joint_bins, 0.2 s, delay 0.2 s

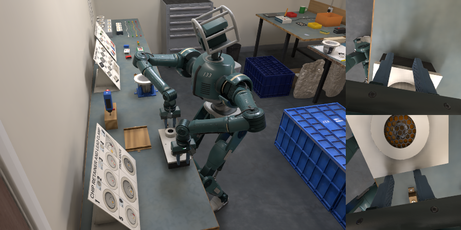R joints 104 11 -110 113 -83 69 28, 327 11 56, 0 -1 -100, 94 -33 0, 35. L joints 110 59 -122 111 -86 73 119, 421 283 54, 0 0 -100, 94 -34 0, 34. Torso joints 327. Base. Camera 950 1037 971, -44 -70 -57, -85 53 0

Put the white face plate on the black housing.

133 131 133 131 134 132 127 80 133 130 132 129 133 135 126 80 128 128 128 128
